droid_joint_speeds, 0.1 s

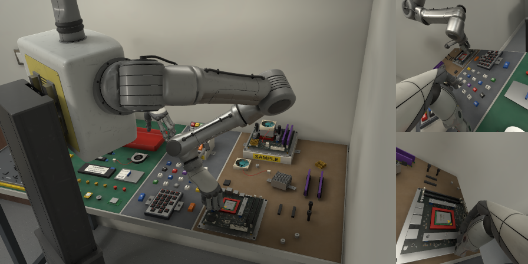R joints 72 27 -127 132 65 -89 -134, 306 -195 35, 0 -2 -100, -9 -100 2, 2, tips 17 37 122, 19 62 123, 7 47 80, -11 43 71. L joints 27 72 -65 139 58 -42 -11, 378 193 133, 0 0 -100, -14 99 0, 104, tips 9 10 133, 25 -112 135, 7 -113 135, -11 -113 131. Torso joints 906. Base. Camera -307 -903 880, 54 67 -51, 75 -66 -7

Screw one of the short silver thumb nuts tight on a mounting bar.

[-0.08, 0.22, 0.36, -0.15, 0.51, 0.19, 0.32, 1.00, 0.000, 0.000, 0.000, -0.004, 0.013, 0.009, 0.000, 0.000, -0.009, 0.000, 0.000, 0.000, 0.00, 0.00, 0.00, 0.00, -0.01, -0.01, 0.01, 0.00, 0.000, 0.000, 0.000, 0.000, 0.000, 0.000, 0.000, 0.000, 0.000, 0.000, 0.000, 0.000, 0.000, 0.000, 0.000, 0.00]
